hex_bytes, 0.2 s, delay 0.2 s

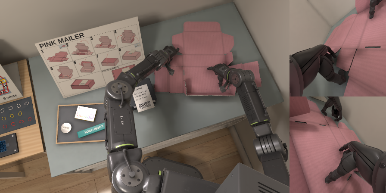R 345 1078 439, 0 100 0, -50 0 87, 62, tips 13 -11 103, 13 90 103, 5 37 62, -8 34 56, -18 33 50. L 140 1086 540, 9 99 11, -61 14 -78, 27, tips 13 -12 90, 13 -67 91, 5 -37 62, -8 -34 56, -18 -33 50. Base. Camera 1888, 0 95 30, 100 0 0

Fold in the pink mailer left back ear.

8057FE7FC8008008006CB8008008008017F08048008008008008008008008008008327E480281A8487F7A8D8008008008008008008008008008008008008008008008007FE803
